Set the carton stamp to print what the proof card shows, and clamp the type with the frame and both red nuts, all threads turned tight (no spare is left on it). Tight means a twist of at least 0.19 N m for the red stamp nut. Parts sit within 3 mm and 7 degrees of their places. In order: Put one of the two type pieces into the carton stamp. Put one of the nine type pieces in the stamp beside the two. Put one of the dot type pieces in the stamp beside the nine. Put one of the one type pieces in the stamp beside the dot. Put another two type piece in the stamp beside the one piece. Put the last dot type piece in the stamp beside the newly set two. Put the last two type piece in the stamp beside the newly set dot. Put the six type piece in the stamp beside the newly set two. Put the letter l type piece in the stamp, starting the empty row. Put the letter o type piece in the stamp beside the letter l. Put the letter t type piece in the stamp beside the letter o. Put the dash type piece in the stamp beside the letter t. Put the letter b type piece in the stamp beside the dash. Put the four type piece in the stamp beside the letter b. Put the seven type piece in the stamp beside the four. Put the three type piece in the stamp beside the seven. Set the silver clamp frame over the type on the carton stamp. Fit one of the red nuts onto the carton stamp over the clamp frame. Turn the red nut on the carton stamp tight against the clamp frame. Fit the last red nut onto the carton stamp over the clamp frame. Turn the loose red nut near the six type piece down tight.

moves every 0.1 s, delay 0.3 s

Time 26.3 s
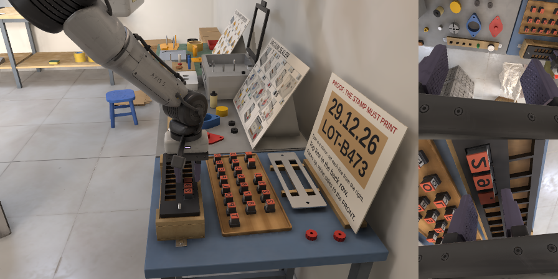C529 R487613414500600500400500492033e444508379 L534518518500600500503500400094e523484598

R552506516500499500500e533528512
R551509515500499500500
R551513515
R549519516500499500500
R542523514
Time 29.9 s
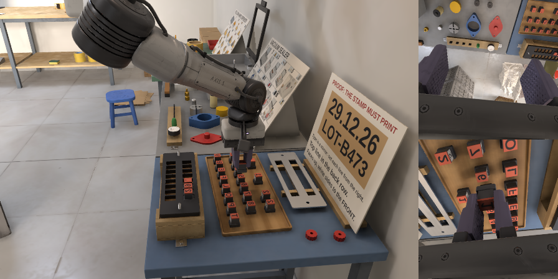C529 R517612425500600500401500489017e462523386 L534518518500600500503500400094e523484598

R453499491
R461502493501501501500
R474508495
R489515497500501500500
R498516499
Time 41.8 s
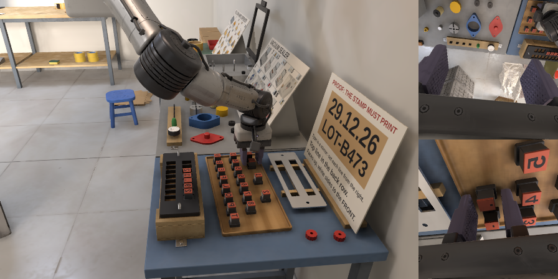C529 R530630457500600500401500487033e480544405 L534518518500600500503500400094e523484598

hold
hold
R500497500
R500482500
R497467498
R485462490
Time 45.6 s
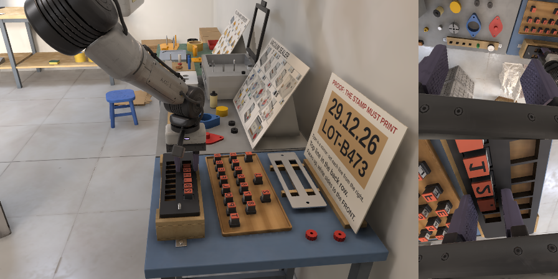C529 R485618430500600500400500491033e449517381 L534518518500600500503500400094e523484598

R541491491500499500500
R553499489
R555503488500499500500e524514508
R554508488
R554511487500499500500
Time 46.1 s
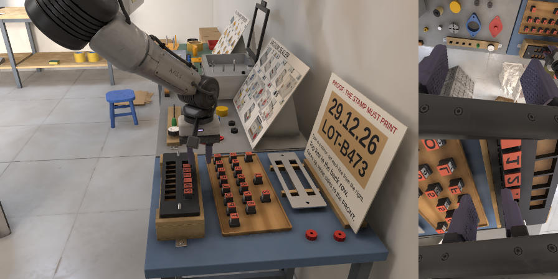C529 R496611427500600500400500490033e450515381 L534518518500600500503500400094e523484598

R552516488
R549520489500499499500
R539525491
R527526494499499500500
R513517497499499500500
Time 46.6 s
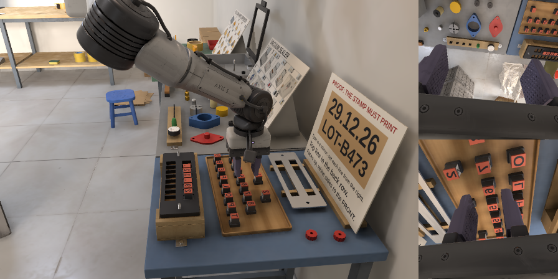C529 R525617421499600500401499489033e463524387 L534518518500600500503500400094e523484598

R504507499
hold
R499500499
R499501500
R500510500
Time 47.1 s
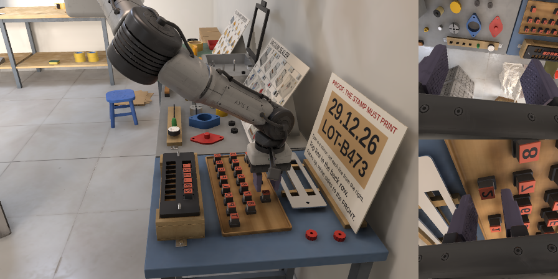C529 R535626419500600500401500488033e472533394 L534518518500600500503500400094e523484598

R500517500
R500514501
hold
hold
hold
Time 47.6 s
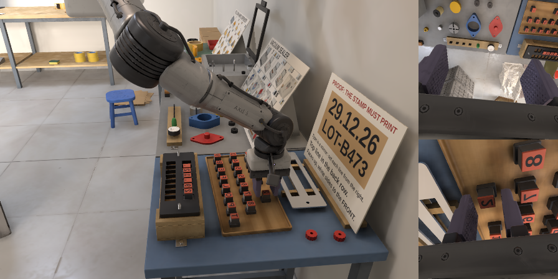C529 R534630419500600500401500488033e472535395 L534518518500600500503500400094e523484598

R499500500500500500467
hold
hold
hold
hold
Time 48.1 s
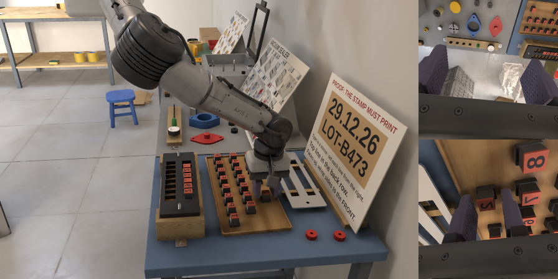C529 R534630419500600500401500488033e473536396 L534518518500600500503500400094e523484598

hold
hold
hold
R500490500
R500474500e497483490
R492463502
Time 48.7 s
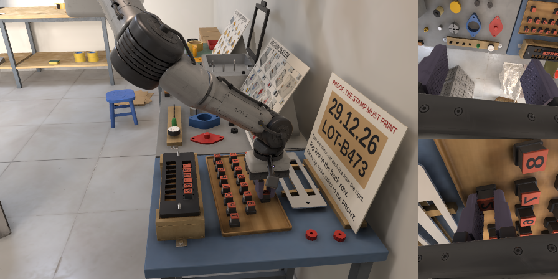C529 R534630419500600500401500488017e473536396 L534518518500600500503500400094e523484598

R475463507
R459470514501501500500
R450478517
R448484518
R447488519500501501500
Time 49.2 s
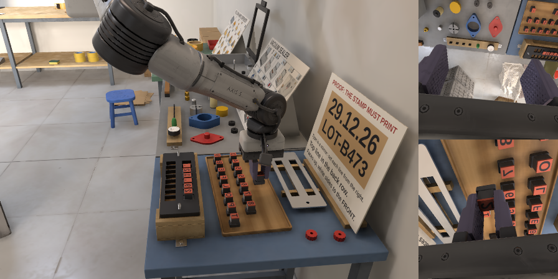C529 R528616421500600499401500488017e468527390 L534518518500600500503500400094e523484598

R445492519500502501500
R444495519
R450499517
R459503514500501500500
R473509510
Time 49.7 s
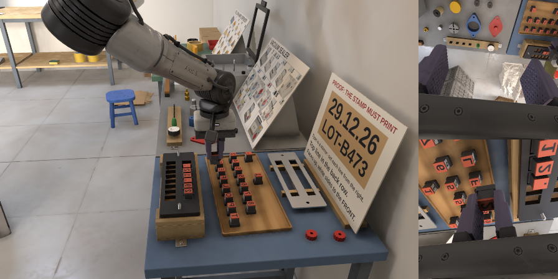C529 R500609430500600500400500490017e454517382 L534518518500600500503500400094e523484598

R488516504
R498515500
R500508499
R500502499
hold
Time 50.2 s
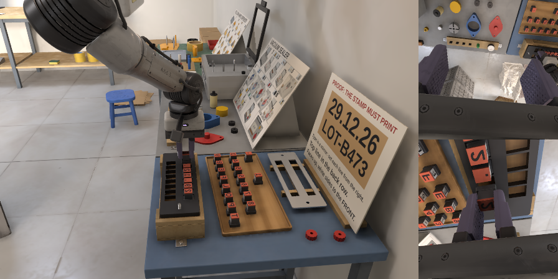C529 R484613436500600500400500491017e449516381 L534518518500600500503500400094e523484598

hold
R501502500
R501504500
R501509500
R500512500
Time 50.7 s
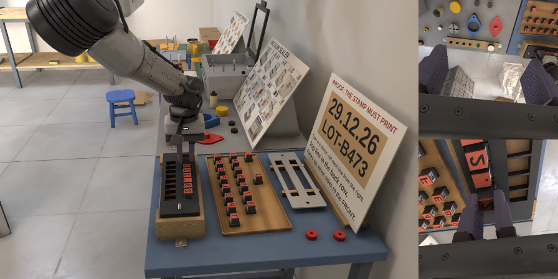C529 R484614435500600500400500491017e449517381 L534518518500600500503500400094e523484598

R500508500
R500503500
hold
hold
R500501500500500500516
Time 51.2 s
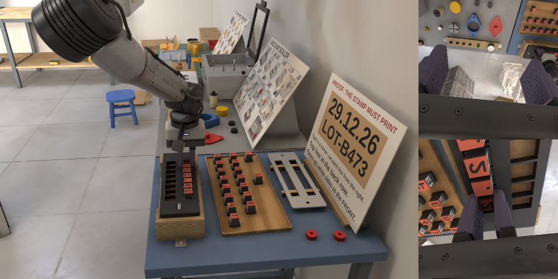C529 R485618435500600500400500491017e450520382 L534518518500600500503500400094e523484598

hold
hold
hold
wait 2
R500493500
R500481500
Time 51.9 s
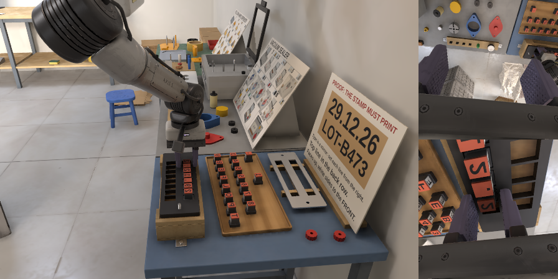C529 R485618435500600500400500491033e450520382 L534518518500600500503500400094e523484598

R511479497
R531487492e510495501
R548498489500499500500
R555505488
R553513488500498500500
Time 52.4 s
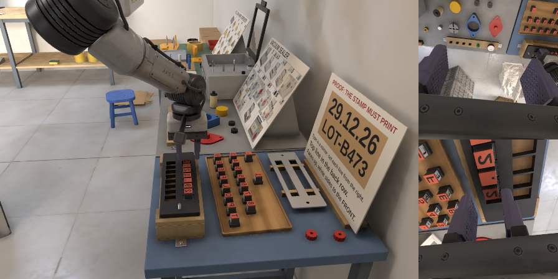C529 R488612434500600500400500491033e449517381 L533518518500600500503500400094e523484598

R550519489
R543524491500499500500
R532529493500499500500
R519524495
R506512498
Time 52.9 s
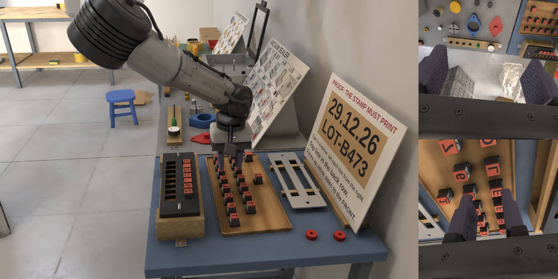C529 R515618428500600500401500489033e461524386 L534518518500600500503500400094e523484598

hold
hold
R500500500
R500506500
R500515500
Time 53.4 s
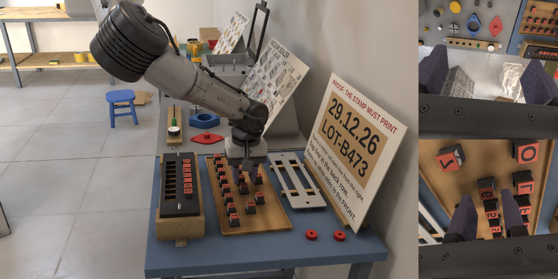C529 R522625427500600500401500488033e467531390 L534518518500600500503500400094e523484598

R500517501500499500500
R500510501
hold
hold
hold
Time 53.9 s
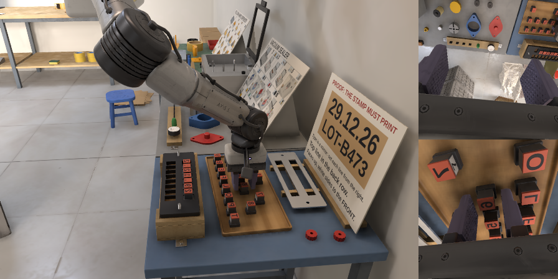C529 R522631427500600500401500487033e467533392 L534518518500600500503500400094e523484598

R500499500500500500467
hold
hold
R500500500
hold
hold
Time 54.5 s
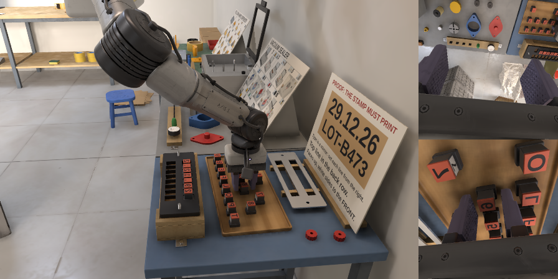C529 R522630427500600500401500487030e467534392 L534518518500600500503500400094e523484598

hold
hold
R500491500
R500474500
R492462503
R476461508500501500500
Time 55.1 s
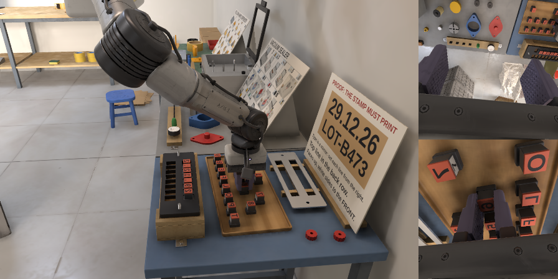C529 R522630427500600500401500487017e467534392 L534518518500600500503500400094e523484598

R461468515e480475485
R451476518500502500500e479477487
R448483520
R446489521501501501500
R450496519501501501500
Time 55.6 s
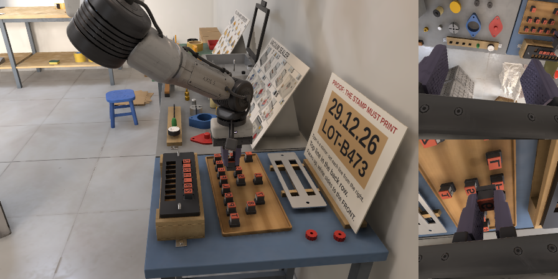C529 R510613431501600499401500488017e460523386 L533518518500600500503500400094e523484598

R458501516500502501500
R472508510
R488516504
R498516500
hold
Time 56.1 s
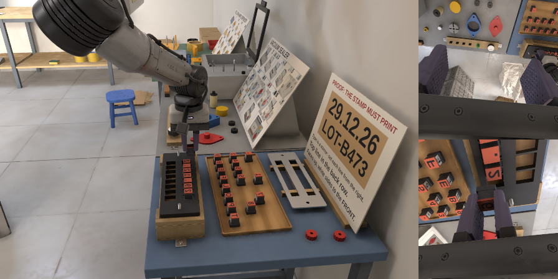C529 R486609440500600500400500491017e451517382 L533518518500600500503500400094e523484598

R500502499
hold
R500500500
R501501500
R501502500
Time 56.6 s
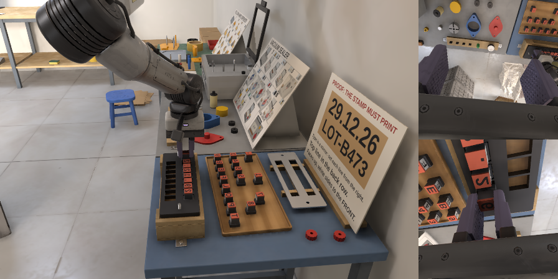C529 R484614440500600500400500491017e452520383 L534518518500600500503500400094e523484598

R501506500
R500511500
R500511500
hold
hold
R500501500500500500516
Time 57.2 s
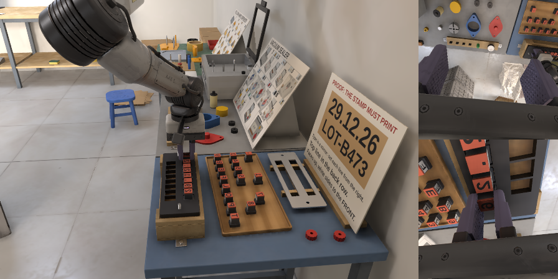C529 R484617440500600500400500491017e452522383 L534518518500600500503500400094e523484598

hold
hold
R500501500
hold
hold
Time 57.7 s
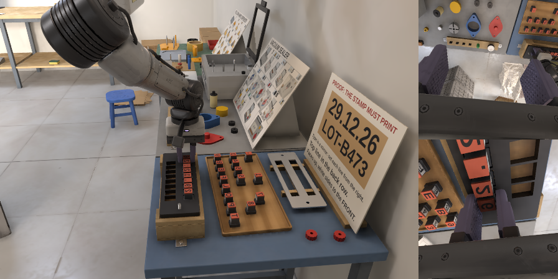C529 R484618440500600500400500491026e452523383 L534518518500600500503500400094e523484598

R500498500
R500488500
R503478498
R516481490
R530492482500499500500
R538503478
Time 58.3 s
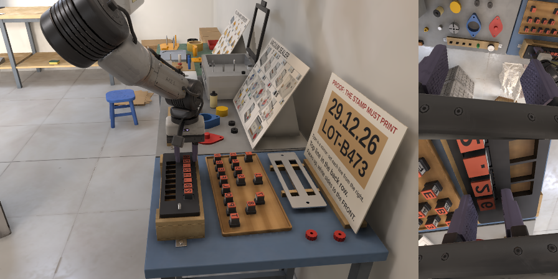C529 R484616441500600500400500491033e452522383 L534518518500600500503500400094e523484598

R539510477500499500500
R536518478500499500500e515509506
R533524481500498499500
R525527486
R515526491500499500500
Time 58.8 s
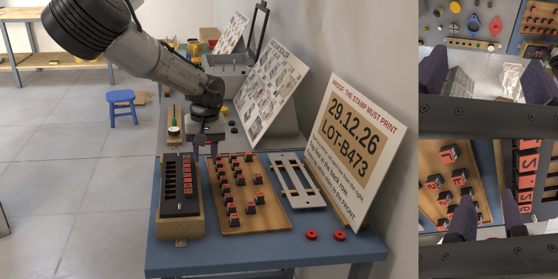C529 R499614432499600500401499490033e454519383 L534518518500600500503500400094e523484598

R506516496
hold
hold
hold
R500510501
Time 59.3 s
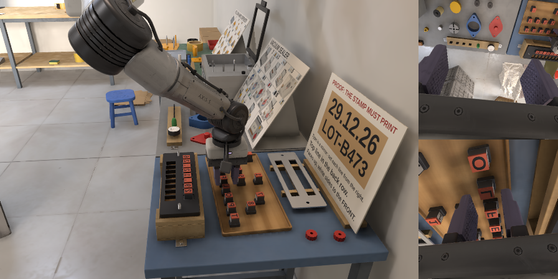C529 R510625425500600500401500488033e460527387 L534518518500600500503500400094e523484598

R500518501
R500515501
hold
hold
hold
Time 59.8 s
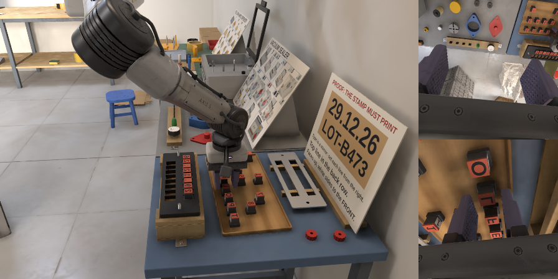C529 R510629425500600500401500488033e461529388 L534518518500600500503500400094e523484598

R500500501500499500467
hold
R500500500
hold
hold
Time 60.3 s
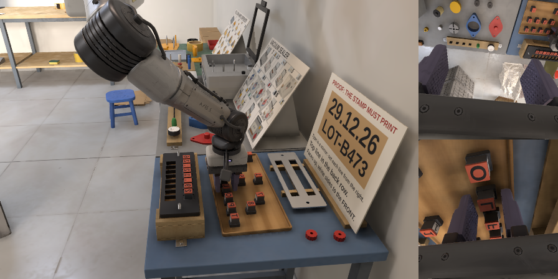C529 R510631425500600500401500487033e461530388 L534518518500600500503500400094e523484598

hold
R500497500
R500482500
R498467498
R486460489500501500500
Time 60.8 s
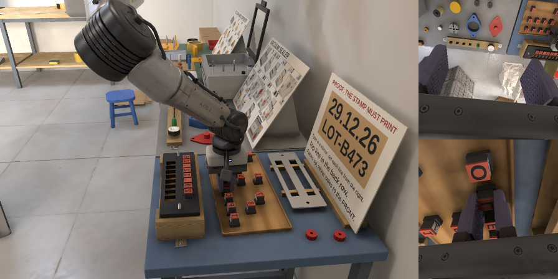C529 R510631425500600500401500487017e462530388 L534518518500600500503500400094e523484598

R472463481
R460471474500502500500
R456479471
R454487468
R454492469500501501500
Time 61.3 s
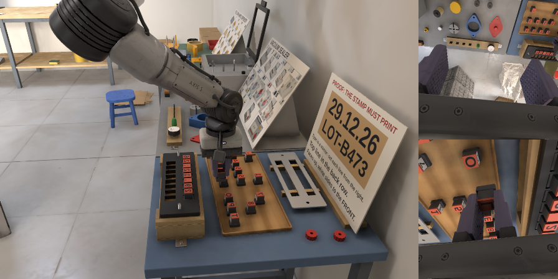C529 R504615421500600500401500488017e454518382 L534518518500600500503500400094e523484598

R460498473500502501500
R469504479
R483512487
R494517495
R500513499
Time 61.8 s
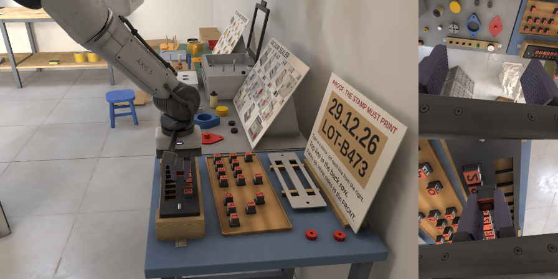C529 R481609406500600500400500491017e439498378 L533518518500600500503500400094e523484598

hold
hold
hold
R501502501
R501505501
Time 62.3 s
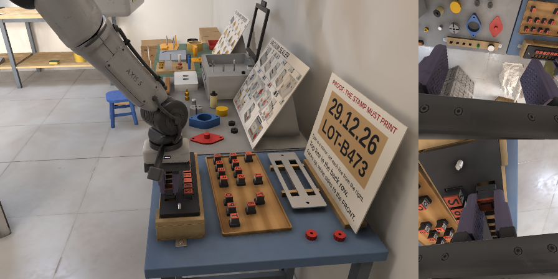C529 R477614403500600500400500491017e439500378 L534518518500600500503500400094e523484598

R501509500
R500511500
R500509500
hold
hold
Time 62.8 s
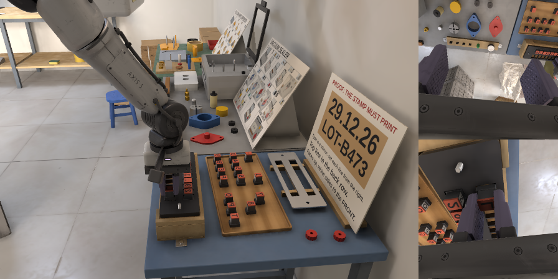C529 R477616403500600500400500491017e440501378 L534518518500600500503500400094e523484598

R500501500500500500516
hold
hold
hold
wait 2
R500497500
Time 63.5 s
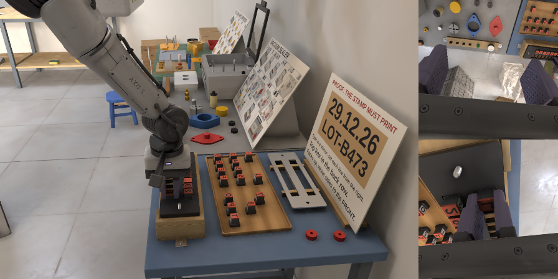C529 R477618403500600500400500491020e440503378 L534518518500600500503500400094e523484598

R500487500
R503478501
R519482507
R538492514
R549503520500499500500
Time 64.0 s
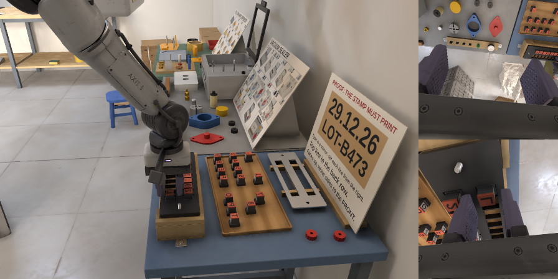C529 R477615403500600500400500491033e440502378 L534518518500600500503500400094e523484598

R550510520500498500500
R548517519e531535509
R544522517500499499500
R535526514500499499500
R522528509500498500500
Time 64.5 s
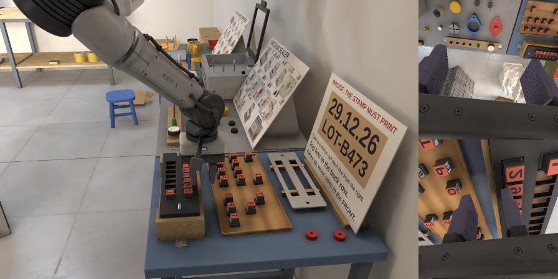C529 R498614411499600500401499489033e446509380 L534518518500600500503500400094e523484598

R510519504
hold
R500500499
hold
R500501500
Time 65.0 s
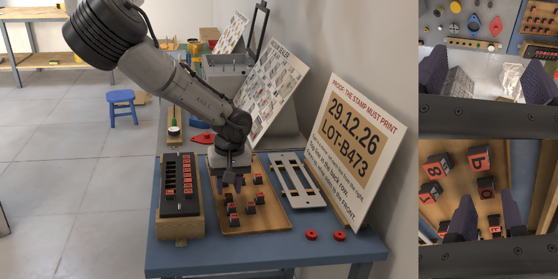C529 R511626416500600500401500487033e459524385 L534518518500600500503500400094e523484598

R500509500
R500517500
R500514501
R500505501
R500500499
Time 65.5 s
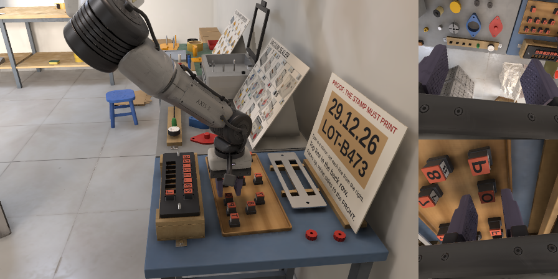C529 R511628416500600500401500487033e459525386 L534518518500600500503500400094e523484598

hold
R500500500500500500467
hold
hold
hold
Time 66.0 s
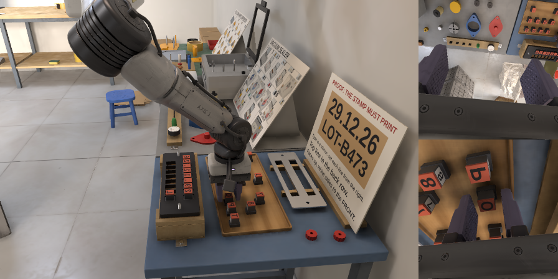C529 R511630416500600500401500487033e460527387 L534518518500600500503500400094e523484598

hold
hold
R500497500
R500483500
R498467499
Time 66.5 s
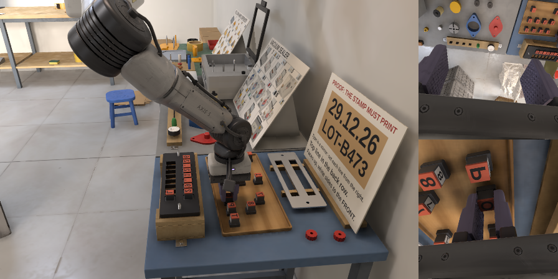C529 R511630416500600500401500487017e460527387 L534518518500600500503500400094e523484598

R486460496500501500500
R472463493
R459472491500501500500
R453479490500502500500
R450486490
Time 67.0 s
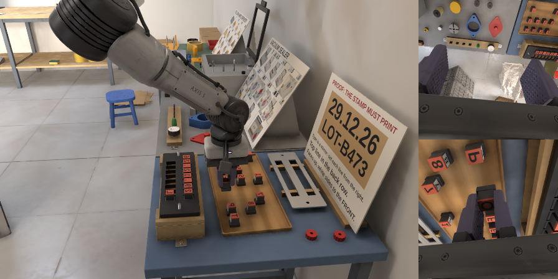C529 R508617415500600500401500488017e456520383 L534518518500600500503500400094e523484598

R450491490501501501500
R457498491501501501500
R468505492
R483512496500501500500
R494517498
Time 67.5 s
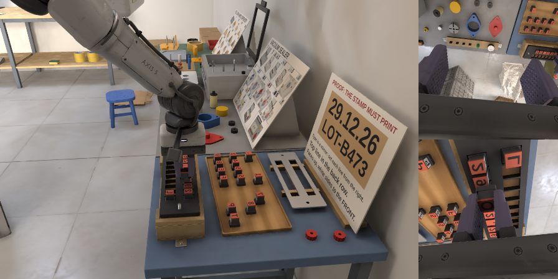C529 R483608410500600500400500490017e440502378 L534518518500600500503500400094e523484598

R500513499
hold
hold
hold
hold
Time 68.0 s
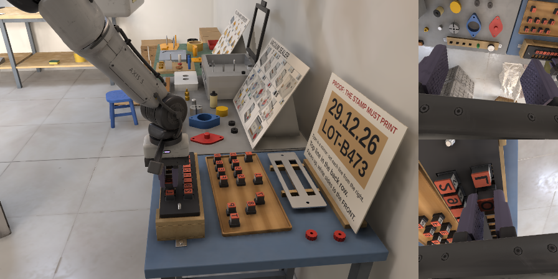C529 R476614408500600500400500491017e439501378 L534518518500600500503500400094e523484598

hold
R500502500
R501504500
R501509501
R500511501
R499508500
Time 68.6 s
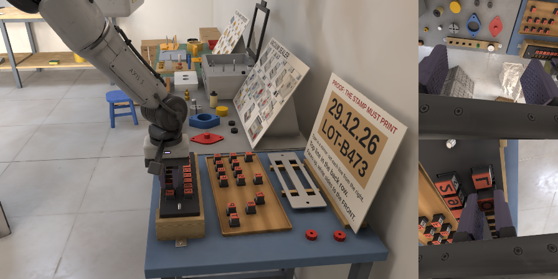C529 R477615408500600500400500491017e439501378 L534518518500600500503500400094e523484598

R500503500
hold
hold
hold
R500500500500500500516
hold
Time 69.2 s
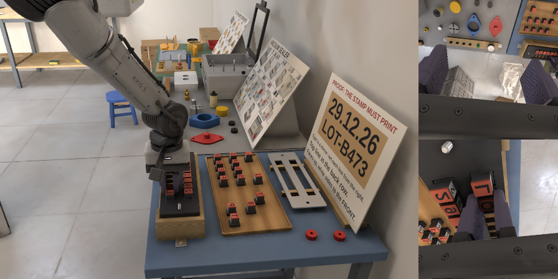C529 R477618408500600500400500491017e441504378 L534518518500600500503500400094e523484598

hold
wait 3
R500498500
R500488500
R503479499
R520482493
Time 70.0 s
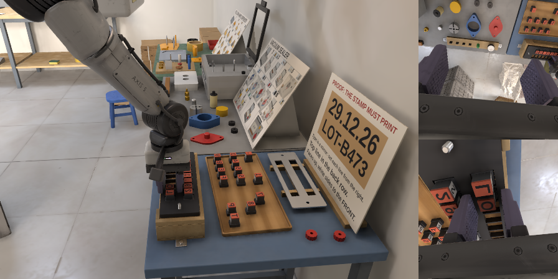C529 R477618408500600500400500491033e441504378 L534518518500600500503500400094e523484598

R540492488500499500500
R552502486
R554509485500498500500
R551517485
R548522485e531532510
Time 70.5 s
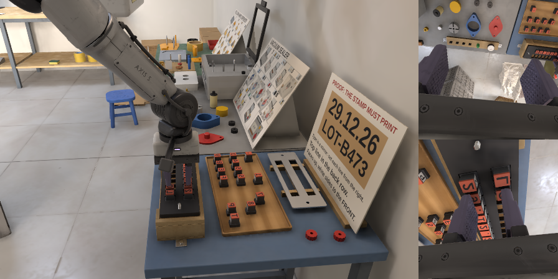C529 R485611405500600500400500491033e440502378 L533518518500600500503500400094e523484598

R538527489500499500500e529528511
R527528492
R512520496499499499500
hold
hold
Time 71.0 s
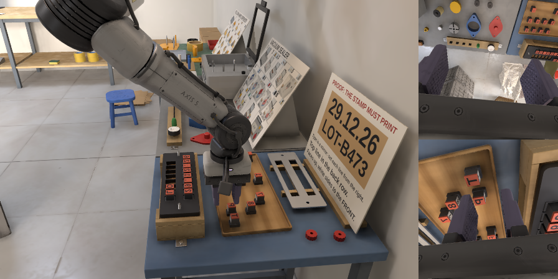C529 R510620398500600501401500489033e454517382 L534518518500600500503500400094e523484598

R499499499500500500500
R500500500
hold
R500502501
R500510501
